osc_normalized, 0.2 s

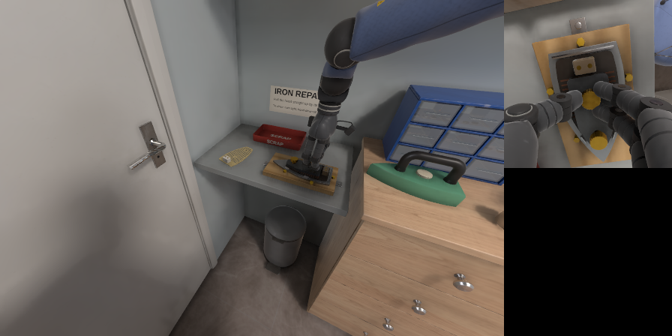R 692 -43 926, 0 0 -100, -92 40 0, 11, tips 0 -18 176, 15 16 177, -15 16 177. Base. Camera 138 21 1301, 75 23 -62, 28 -96 0

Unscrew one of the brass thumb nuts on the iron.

[-0.001, 0.006, 0.000, -0.001, 0.007, 0.598, 1.00, 0.000, 0.000, 0.000, 0.000, 0.000, 0.000, 0.000, 0.000, 0.000, 0.000, 0.000, 0.000]
